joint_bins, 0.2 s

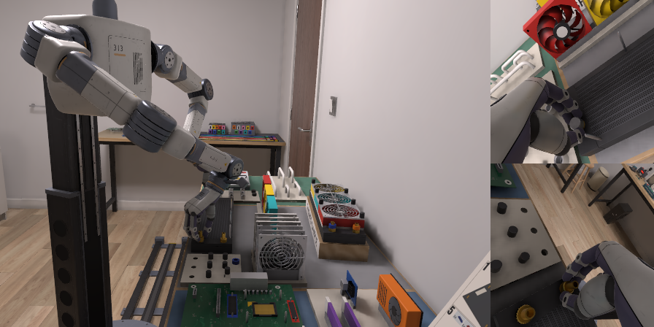R joints 60 1 -107 69 76 -101 -162, 395 -29 848, 0 0 -100, -50 -87 0, 12, tips 15 33 124, 24 60 125, 6 60 126, -10 40 61, -21 39 55. L joints -5 72 -69 126 -22 -67 118, 247 335 848, 0 0 -100, -90 -43 0, 12, tips 15 -33 124, 24 -60 125, 6 -60 125, -10 -40 61, -21 -39 55. Torso joints 861. Base. Camera 888 -906 1299, -37 90 -22, 92 39 3

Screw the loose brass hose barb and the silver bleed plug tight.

128 128 128 128 128 128 128 0 128 128 128 128 128 128 128 128 128 128 129 125 127 128 127 128 128 128 128 128 128 128 0 128 128 128 129 129 128 128 128 128 128 127 125 128 127 126 128 128 128 128
